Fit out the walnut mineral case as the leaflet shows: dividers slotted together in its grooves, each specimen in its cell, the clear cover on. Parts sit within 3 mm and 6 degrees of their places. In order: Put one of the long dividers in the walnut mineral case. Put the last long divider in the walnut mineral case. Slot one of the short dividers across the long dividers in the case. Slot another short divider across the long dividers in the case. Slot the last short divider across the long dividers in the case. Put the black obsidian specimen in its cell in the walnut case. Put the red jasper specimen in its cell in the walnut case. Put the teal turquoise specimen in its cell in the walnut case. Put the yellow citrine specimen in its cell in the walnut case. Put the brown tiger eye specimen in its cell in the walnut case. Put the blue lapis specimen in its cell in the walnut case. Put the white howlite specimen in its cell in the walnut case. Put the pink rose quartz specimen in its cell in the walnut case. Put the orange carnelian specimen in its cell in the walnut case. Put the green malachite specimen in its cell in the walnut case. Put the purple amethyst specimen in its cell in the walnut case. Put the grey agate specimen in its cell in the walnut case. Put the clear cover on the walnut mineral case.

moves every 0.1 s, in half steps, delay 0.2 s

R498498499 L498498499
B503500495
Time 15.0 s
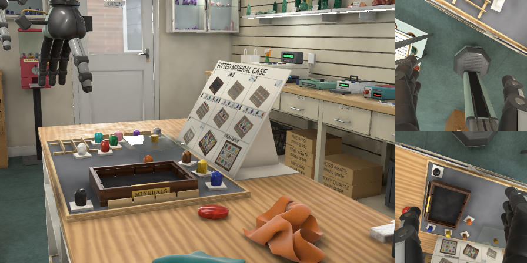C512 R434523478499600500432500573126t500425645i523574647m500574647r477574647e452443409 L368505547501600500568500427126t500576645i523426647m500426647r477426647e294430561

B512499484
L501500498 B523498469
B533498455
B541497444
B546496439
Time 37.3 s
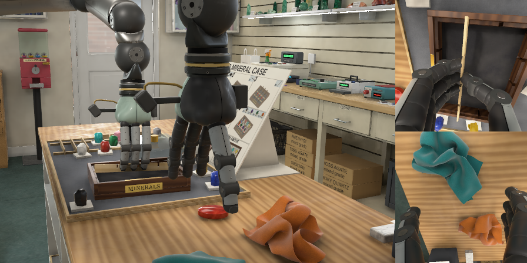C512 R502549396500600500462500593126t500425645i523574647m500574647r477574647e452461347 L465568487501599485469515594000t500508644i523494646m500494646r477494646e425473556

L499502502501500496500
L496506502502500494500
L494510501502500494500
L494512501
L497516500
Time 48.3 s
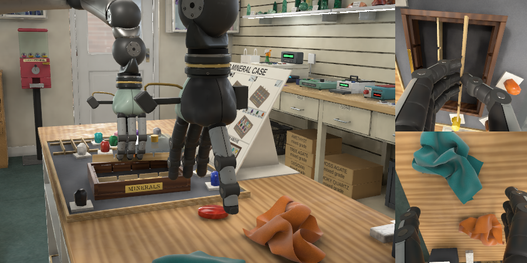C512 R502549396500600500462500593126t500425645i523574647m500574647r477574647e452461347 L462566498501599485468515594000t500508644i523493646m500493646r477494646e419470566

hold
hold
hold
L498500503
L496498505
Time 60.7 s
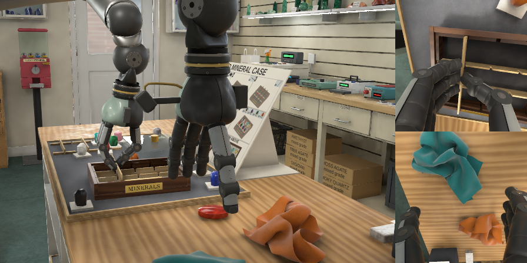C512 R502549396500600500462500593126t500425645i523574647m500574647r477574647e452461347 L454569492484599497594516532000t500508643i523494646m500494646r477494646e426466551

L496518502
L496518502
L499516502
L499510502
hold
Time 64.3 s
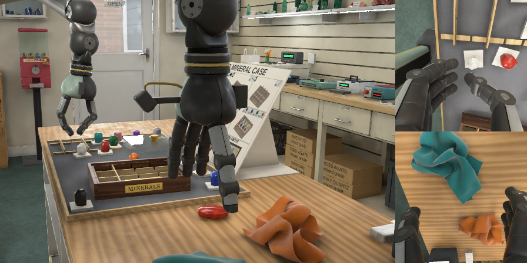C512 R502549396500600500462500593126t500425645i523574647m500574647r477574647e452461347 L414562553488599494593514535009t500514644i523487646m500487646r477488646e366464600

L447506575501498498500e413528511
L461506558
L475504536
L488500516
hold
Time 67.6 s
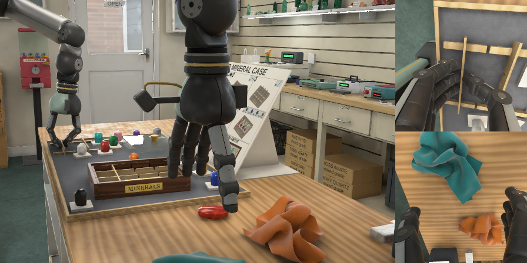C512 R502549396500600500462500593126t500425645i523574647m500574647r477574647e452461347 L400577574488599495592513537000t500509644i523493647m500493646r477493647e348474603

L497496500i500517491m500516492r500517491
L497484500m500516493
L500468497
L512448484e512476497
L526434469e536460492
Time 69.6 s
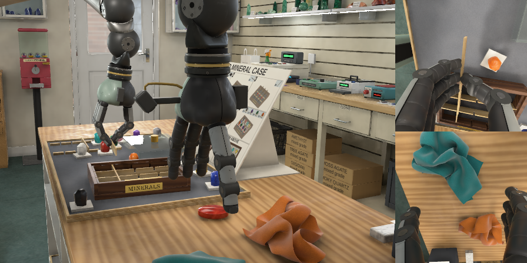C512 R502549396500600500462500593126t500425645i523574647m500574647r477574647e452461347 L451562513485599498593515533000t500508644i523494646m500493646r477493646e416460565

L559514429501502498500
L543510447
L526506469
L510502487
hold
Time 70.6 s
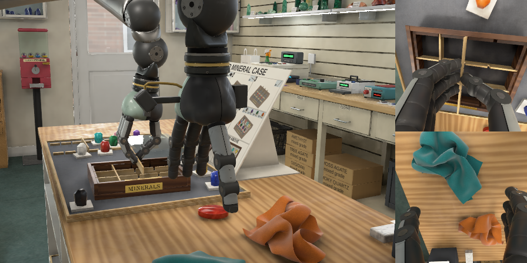C512 R502549396500600500462500593126t500425645i523574647m500574647r477574647e452461347 L465566496485599499594514532000t500508644i523494646m500493646r477493646e428465546

L496508502500500500500
L497504500
L500502497
L498502499497500500500
L497504500494500498500
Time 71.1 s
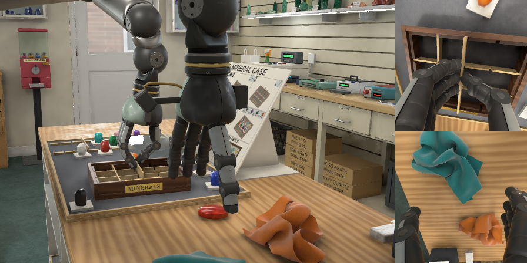C512 R502549396500600500462500593126t500425645i523574647m500574647r477574647e452461347 L465569496485599499594515532000t500508644i523494646m500493646r477493646e429466545

L496508502492500497500
L495512504494500498500
L495514504496500499500
L498516503
L499518502
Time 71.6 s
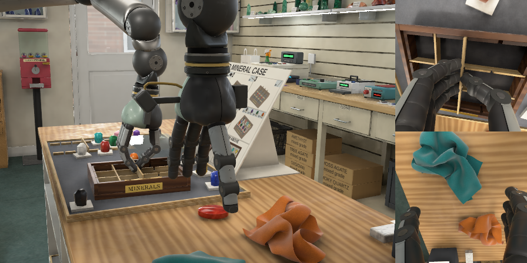C512 R502549396500600500462500593126t500425645i523574647m500574647r477574647e452461347 L465572496486599494594515531000t500508644i523494646m500493646r477493646e427469549

L497514500
L496508502
hold
Lt500474484m500516492r500517491
hold
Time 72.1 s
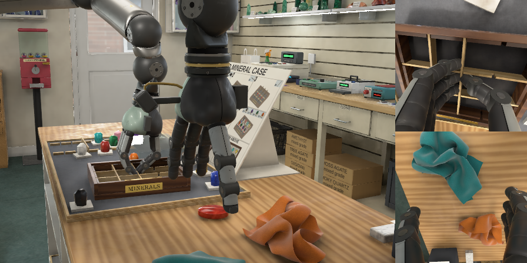C512 R502549396500600500462500593126t500425645i523574647m500574647r477574647e452461347 L465575496486599494594515531000t500508644i523494646m500493646r477493646e428471549

Lt500480489i500513494m500512495r500513494
Lt500493497i500505498m500504498r500505498
Lt500501500i500499500m500499500r500499500
hold
Li500499500m500499500r500499500
Lt500500499
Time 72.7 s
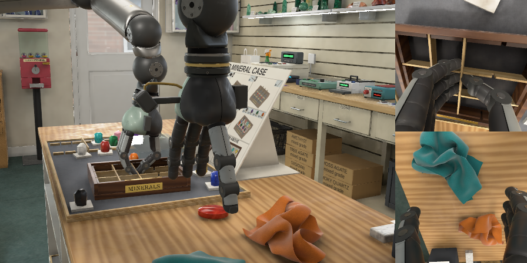C512 R502549396500600500462500593126t500425645i523574647m500574647r477574647e452461347 L465575496486599494594515531000t500509644i523492647m500492646r477492647e428471549

L497498500t500502500i500497500m500497500r500497500
Lt500503499i500497499
Lt500503500
Li500497500m500498500r500498500
L497496500
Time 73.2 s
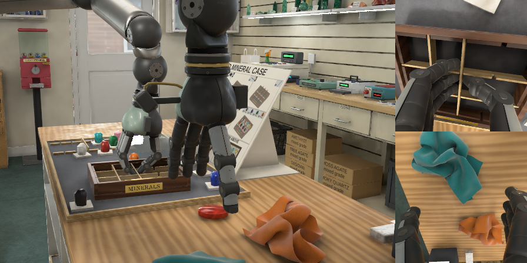C512 R502549396500600500462500593126t500425645i523574647m500574647r477574647e452461347 L465575496486599494594515531005t500512644i523489646m500489647r477489647e428471549

L497482500t500501501
L496464502t500502501m500499500r500499500
L490448513
L482440527e481458525
L464454553500498500500e468464548
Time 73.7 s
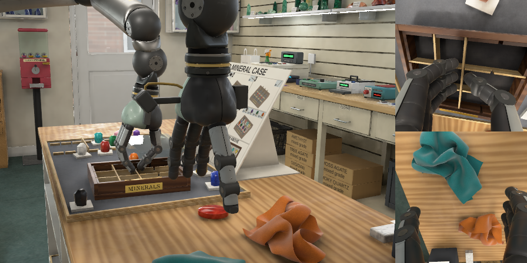C512 R502549396500600500462500593126t500425645i523574647m500574647r477574647e452461347 L464566498486599494594515531009t500514644i523487646m500487647r477487647e426467551

L449476577e456480570
L441490591500498500500e448488578
L440498595
L438500594500498500500
L438498594
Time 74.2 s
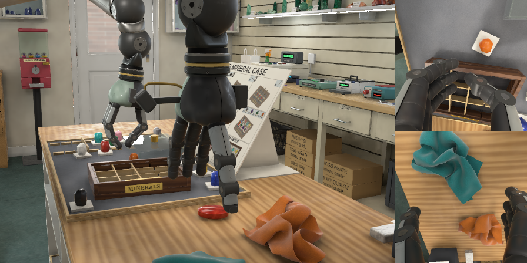C512 R502549396500600500462500593126t500425645i523574647m500574647r477574647e452461347 L452562517487599494594514533009t500514645i523487646m500487647r477487647e413460570

L438498594502498501500
L437498595
L438500594500498500500e420498555
L440502595e417500549
L440506595500498500500e416506544
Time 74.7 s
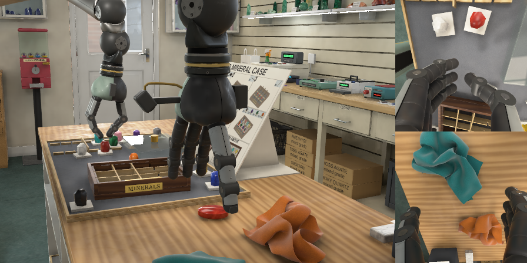C512 R502549396500600500462500593126t500425645i523574647m500574647r477574647e452461347 L436562544488599495593514534009t500514645i523487646m500487647r477487647e391460589

L439508592
L441508591502498501500
L445508584502496501500
L460506562
L475502539
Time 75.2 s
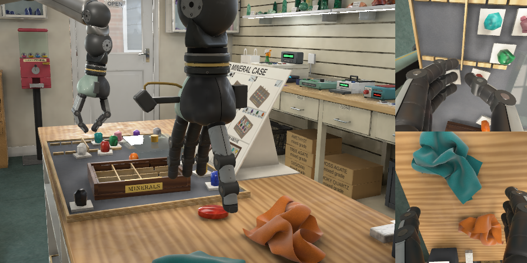C512 R502549396500600500462500593126t500425645i523574647m500574647r477574647e452461347 L421564569487599494592514537009t500514645i523487646m500487647r477487647e367464600

L489500517
hold
hold
hold
L497510500
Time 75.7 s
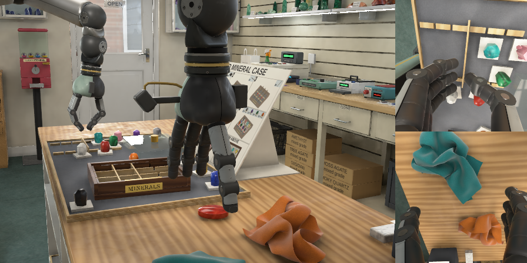C512 R502549396500600500462500593126t500425645i523574647m500574647r477574647e452461347 L418564575487599495592514537009t500514645i523487646m500487647r477487647e362465601

L497524500
L498534499e513506500
L498538499501500498500
L498536499
L497530500
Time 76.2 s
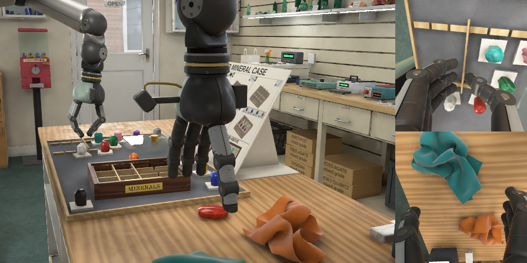C512 R502549396500600500462500593126t500425645i523574647m500574647r477574647e452461347 L418571575487599495592514537009t500514645i523487646m500487647r477487647e364467601

L497522500
L498514499
L498508499
hold
hold
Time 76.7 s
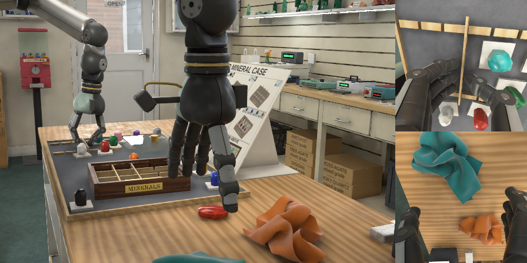C512 R502549396500600500462500593126t500425645i523574647m500574647r477574647e452461347 L418577575488599495592513537009t500514645i523487646m500487647r477487647e366470601

hold
Lt500497500i500503500m500503500r500504500
Lt500496500i500505500m500505500r500505500
Lt500496500m500505500r500505500
Lt500496500i500505500m500505500r500505500
Lt500496500i500505500m500505500r500505500
Lt500496498i500502499m500503499r500503499
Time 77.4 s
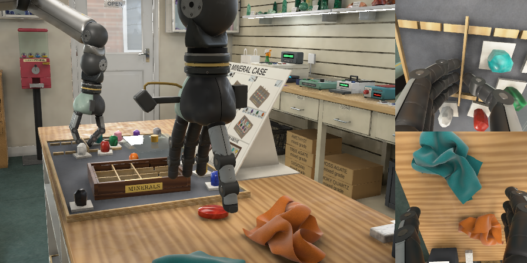C512 R502549396500600500462500593126t500425645i523574647m500574647r477574647e452461347 L418577575488599495592513537001t500511645i523492647m500492647r477492647e366470601

Lt500484492i500508496m500508496r500508496
Lt500474484i500513493m500513493r500514493
Lt500472482i500515493m500515492r500516492
Lt500472482i500515492m500516492r500516491
hold
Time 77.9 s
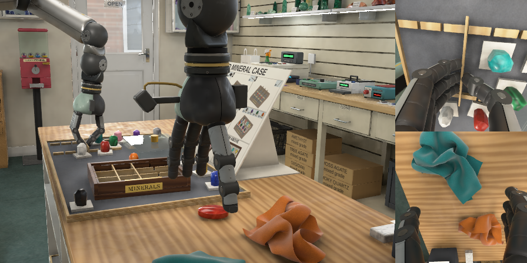C512 R502549396500600500462500593126t500425645i523574647m500574647r477574647e452461347 L418577575488599495592513537000t500508644i523494646m500494646r477494647e366470601

Lt500473483
hold
L497490500
L497476500
L505458491
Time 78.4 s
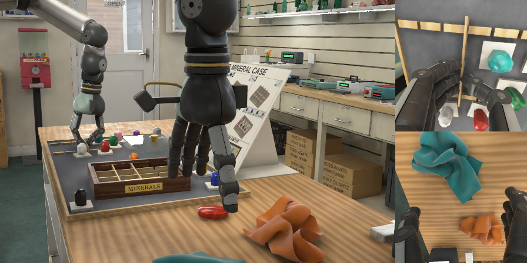C512 R502549396500600500462500593126t500425645i523574647m500574647r477574647e452461347 L418577575488599495592513537000t500508644i523494646m500494646r477494646e366469601

L515440477
L531434456
L546444437502502501500e565460474
L557462423e589466463
L562482416502502501500e596478457
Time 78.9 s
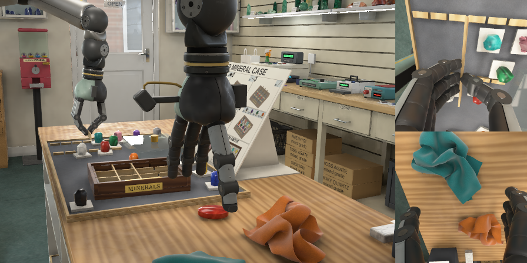C512 R502549396500600500462500593126t500425645i523574647m500574647r477574647e452461347 L424562566488599496592513537000t500508644i523494646m500494646r477494646e372462598

L562494416502502501500
L561498418
L559500419500502500500
L559500419500502500500
L561498418e581498431
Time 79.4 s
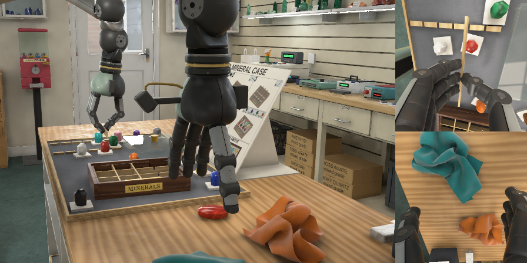C512 R502549396500600500462500593126t500425645i523574647m500574647r477574647e452461347 L440560545486599497593514535000t500508644i523494646m500494646r477494646e397459585

L562500419501502498500
L562502419503502500500
L561508418
L561510418500502500500
L561514421
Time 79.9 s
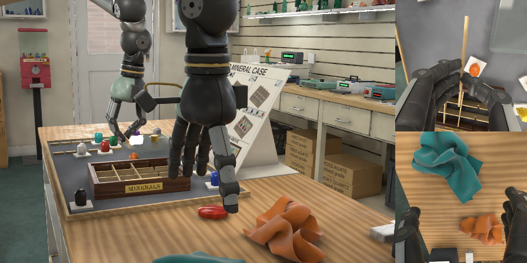C512 R502549396500600500462500593126t500425645i523574647m500574647r477574647e452461347 L459561519485599499593514534000t500508644i523494646m500494646r477494646e417460564

L560514422501502498500
L557514423
L547510435501502498500
L531508456
L517504478
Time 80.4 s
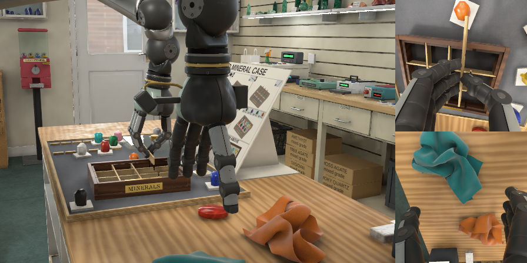C512 R502549396500600500462500593126t500425645i523574647m500574647r477574647e452461347 L474565499484599500593515533000t500508644i523494646m500494646r477494646e430466539

L505500494
hold
hold
hold
L497506500499502502500
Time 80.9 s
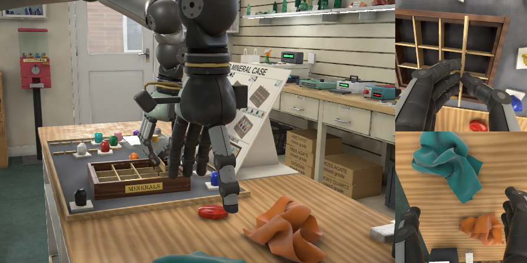C512 R502549396500600500462500593126t500425645i523574647m500574647r477574647e452461347 L478566494485599500594514532000t500508644i523494646m500494646r477494646e431467535

L497512500
L496512502499502502500
L496510502
L496506499
L497502498i500516492m500517491r500516492
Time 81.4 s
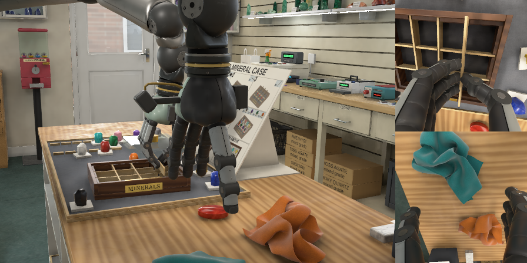C512 R502549396500600500462500593126t500425645i523574647m500574647r477574647e452461347 L478568494484599499594516531000t500508644i523494646m500494646r477494646e432469534

L498500499498500499500
L496504502494500498500
L496506502492500497500
L498510503492500497500e497506513
L496514502e499504504
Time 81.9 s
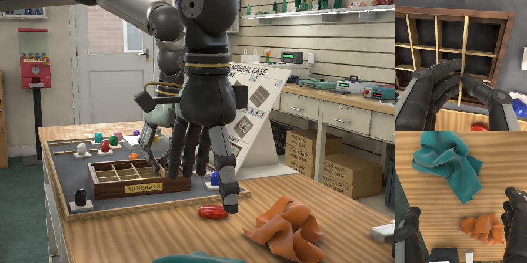C512 R502549396500600500462500593126t500425645i523574647m500574647r477574647e452461347 L478570494485599496594516530000t500508644i523494646m500494646r477494646e431470537

L496516502e502512497
L496516502e503512492
L496514502e503514492
Le503510492
hold
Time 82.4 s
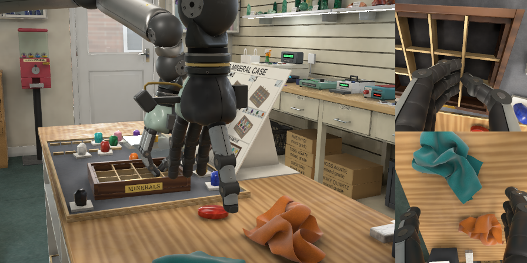C512 R502549396500600500462500593126t500425645i523574647m500574647r477574647e452461347 L478575494485599494594516530000t500508644i523494646m500494646r477494646e432472538

L497500500
hold
hold
hold
Ri500502499r500502499
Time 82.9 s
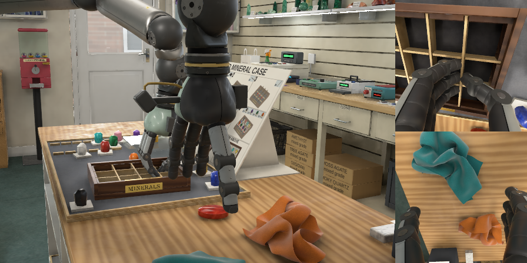C512 R502549396500600500462500593126t500425645i523574647m500574647r477574647e452461347 L478575494485599494594516530000t500508643i523494646m500494646r477494646e432472538

Ri500510496r500510496
Ri500517491r500517491
Ri500515492r500515492
Ri500520486r500520486 Lt500474484
hold
hold
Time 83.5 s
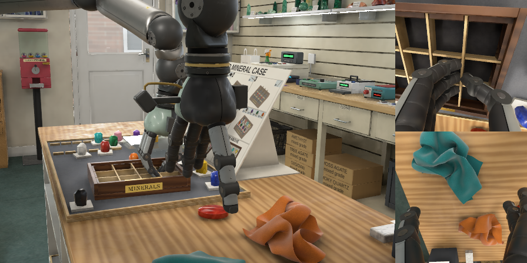C512 R502549396500600500462500593126t500424645i523596634m500574647r477596634e452461347 L478575494485599494594516530000t500508643i523494646m500494646r477494646e432472538

hold
hold
R496498499t500504500m500497500 Lt500486493i500508496m500509496r500508496
R494500498t500507500m500493500 Lt500500499i500501500m500501500r500501500
R496504499t500510500m500491500 Lt500501500i500499500m500499500r500499500
R496508502t500510500m500490500
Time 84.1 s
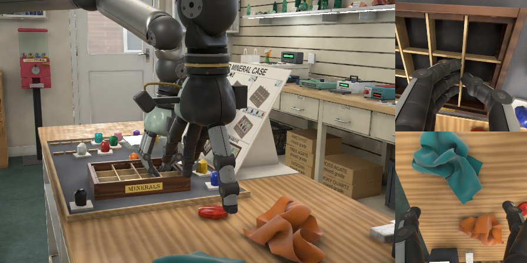C512 R502549396500600500462500593125t500428645i523602629m500570647r477602629e451461347 L478575494485599494594516530000t500509644i523493646m500493646r477493646e432472538

R486510512500496500500t500509500m500490500 Lt500500499i500499500m500499500r500499500
R473510525500492500500t500508500m500489500 Lt500501500i500499500r500499500
R454510543502484501500t500506499m500489499e507494510 Lt500503500i500497500m500497500r500497500
R439510559502478501500t500506499m500489499e510490513 L496498502m500497499
R429508569502476501500t500507500m500490500e515494517
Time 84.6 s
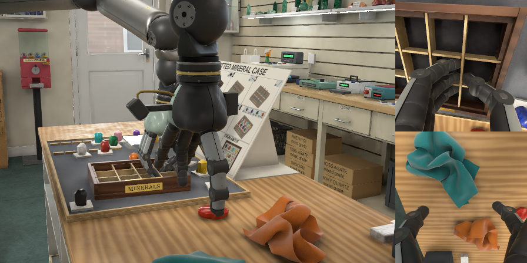C512 R497553401499600501456499590095t500441645i523602629m500553647r477602629e452461347 L478575494485599494594516530002t500511644i523491646m500491647r477491647e432472538

R424510576503474502500t500508500m500489500e521490526 Li500498500m500498500r500498500
R426510574503474502500t500508500m500489500e524486531 Lm500498501r500498500
R426510574503474502500t500509500m500488500e530488540 L497496500t500501501r500498500
R426512574503472502500t500509500m500488500e531484544 L497482500i500499500
R424512576503472502500t500509500m500489500e536484558 L496464505t500501501m500499500
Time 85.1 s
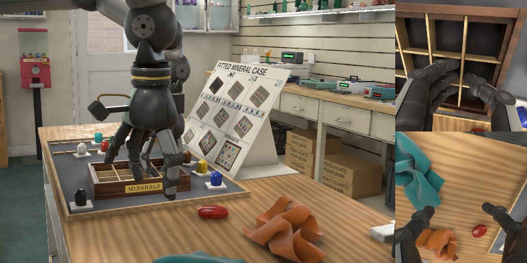C512 R478556421498600502436497577069t500450645i523602629m500537646r477602629e458458355 L478575494485599494594516530008t500513644i523488646m500488647r477488647e432472538

R426508574503474502500t500509500m500495500e537484564 L487446520
R424510576505474504500t500509500m500496500e536486571 L477434540501500498500
R423510577505474504500t500510500 L467426563501500496500
R424510576503474502500t500511500 L459426582e453436575
R427510572502474504500t500503499m500494499 L456438590500500497500e446436570
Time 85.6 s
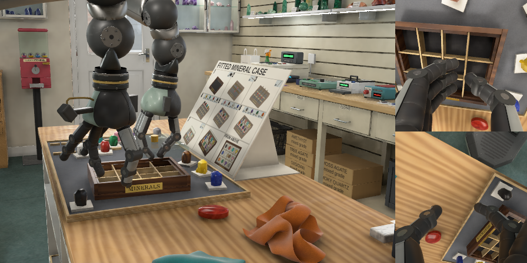C512 R458559441495600504419494558047t500463645i523602629m500527646r477602629e468454374 L474560502487599495594513530010t500514645i523487646m500487647r477487647e426462549

R432510566502476504500t500513497i500496503m500479494r500496503 L453450590502500497500e443448567
R451506548502482501500t500503499i500501500m500501500r500501500 L455472589502500497500e444472566
R467502530502488501500t500504499i500501500m500500501r500501500 L456490590501500496500e443488567
R483502512t500500501i500502498m500511503r500502498 L456498587
R495500504 L456498587502500497500
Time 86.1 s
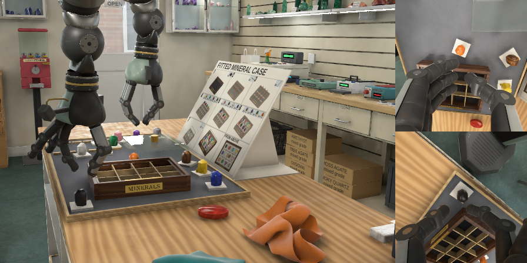C512 R443561456493600503409492541030t500473644i523602629m500520645r477602629e474453396 L463550527492600496595509530010t500515645i523487646m500487647r477487647e410450569

Ri500501499r500501499 L456500587504500495500
Ri500502498r500502498 L455498589
L455498589502500497500
Ri500504497r500504497 L457500588501500496500
L459498587501500496500
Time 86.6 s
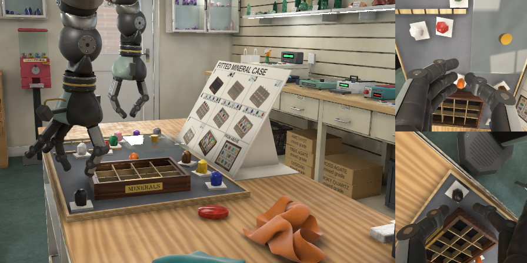C512 R442561457492600503409492541036t500473645i523599632m500526647r477599632e474453396 L450550555496600498595505530010t500515645i523487646m500487647r477487647e391450585

Ri500503497r500503497 L457498588504500495500
Ri500501499r500501499 L458498584504500495500
L460498578
L471498558501500498500
L480500535501500498500
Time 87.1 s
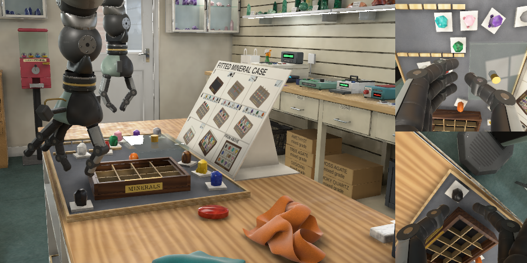C512 R442561457492600503409492541036t500473645i523603629m500526647r477603629e474453396 L440549577500600499595501530010t500515645i523487646m500487647r477487647e372454595

L492498514
hold
hold
hold
hold
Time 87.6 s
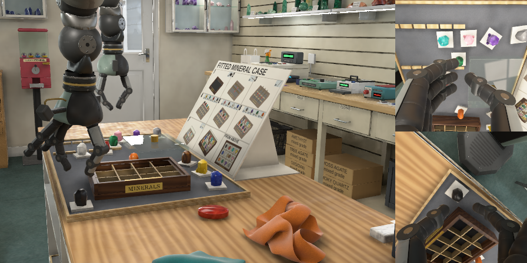C512 R442561457492600503409492541036t500473645i523603629m500526647r477603629e474453396 L438549582500600500595500530010t500515645i523487646m500487647r477487647e368455597

hold
hold
L499498494
hold
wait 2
R501510496
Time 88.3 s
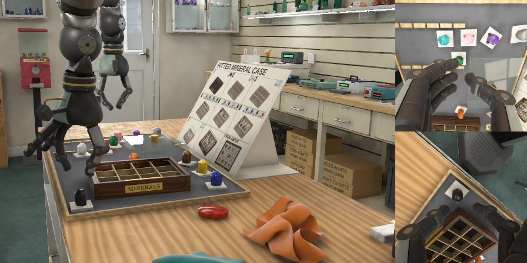C512 R442561457492600503409492541036t500473645i523603629m500526647r477603629e474453396 L438549582500600500595500530010t500515645i523487646m500487647r477487647e369455597

R504524495502500501500
R502534497
R500538497
R498536499
R498530499
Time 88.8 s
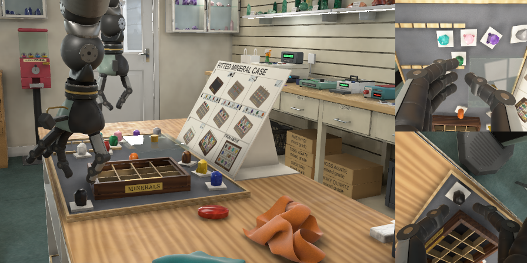C512 R443567457492600504409491541036t500473645i523603629m500526647r477603629e476458397 L438549582500600500595500530010t500515645i523487646m500487647r477487647e369455597

R498524496
R498516496
hold
R498500499
hold
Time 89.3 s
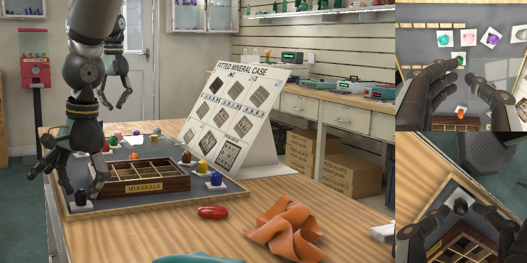C512 R443574456492600504409491541036t500473645i523603629m500526647r477603629e477463398 L438549582500600500595500530010t500515645i523487646m500487647r477487647e369455597

hold
Rt500509500m500490500
hold
Rt500508500m500489500
hold
Rt500505500m500491499
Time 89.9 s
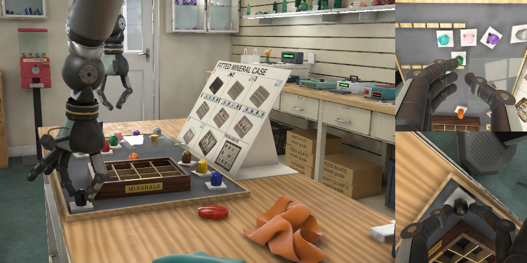C512 R443574456492600504409491541021t500479645i523603629m500518647r477603629e477463398 L438549582500600500595500530010t500515645i523487646m500487647r477487647e369455597

Rt500508499m500487497
Rt500510499m500485496
Rt500512497m500483494
Rt500513496m500482493
Rt500514494
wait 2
R498484499e498484496
R499466502e494470495
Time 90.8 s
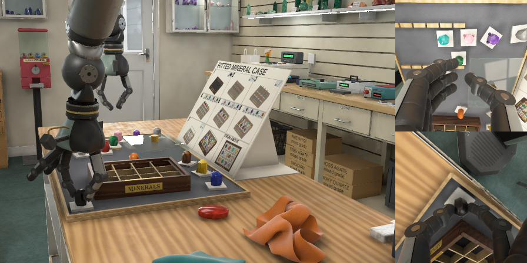C512 R443574456492600504409491541018t500481646i523603629m500517648r477603629e477463398 L438549582500600500595500530010t500515645i523487646m500487647r477487647e369455597

R499446517e491460505
R498434539500502500500e489454521
R500440568e491460551
R502456592500502500500e493472578
R504476604500504500500e493486591
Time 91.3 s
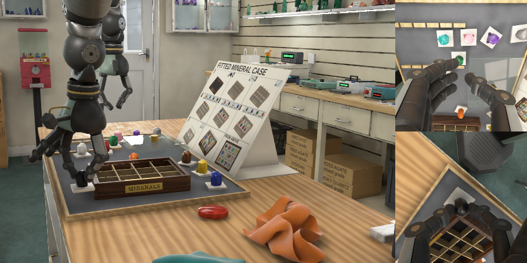C512 R443562463492600504410491542018t500482645i523603629m500517648r477603629e474453403 L438549581500600500595500530010t500515645i523487646m500487647r477487647e369455597

R504492604
R502498600500502500500
R502502592503502500500
R502516567503502500500
R500526540
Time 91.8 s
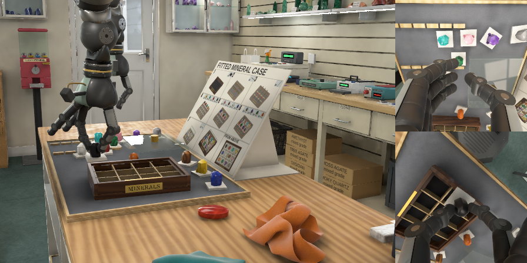C512 R445558491492600503411491544018t500482645i523603629m500517648r477603629e472452428 L438549582500600500595500530010t500515645i523487646m500487647r477487647e369455597

R501528516
R499522502
R498510496
hold
hold
